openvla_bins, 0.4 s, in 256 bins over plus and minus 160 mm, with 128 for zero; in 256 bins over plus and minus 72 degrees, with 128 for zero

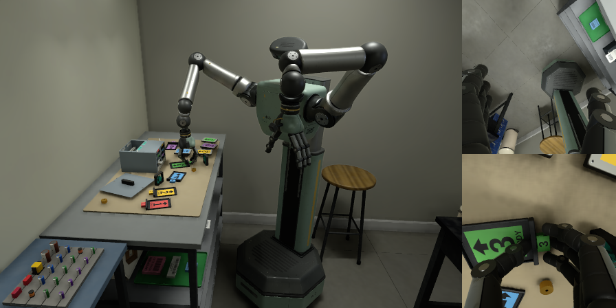R -232 38 1687, 7 91 41, 95 -18 23, 24, tips 0 -19 144, 23 13 144, 0 23 147, -23 12 144. L 182 5 1005, -2 92 39, -66 -30 68, 126, tips 0 76 145, 23 -74 147, 0 -74 147, -23 -74 147. Base. Camera 718, 2 -92 -39

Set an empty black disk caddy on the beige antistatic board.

129 100 117 128 128 128 86 128 118 129 128 138 130 128 136 128 128 139 130 128 128 128 128 128 128 255 128 128 128 128 128 128 128 128 128 128 128 128 128 128 128
